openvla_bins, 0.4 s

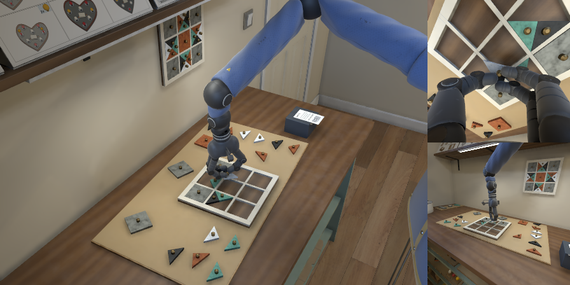R 49 110 1457, 12 73 67, -96 26 -12, 0, tips 0 -13 159, 15 13 161, -15 4 157. Base. Camera 1004, -1 -81 -58

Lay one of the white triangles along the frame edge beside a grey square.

151 112 149 109 105 118 0 128 128 128 128 127 128 128 128 128 128 128 128
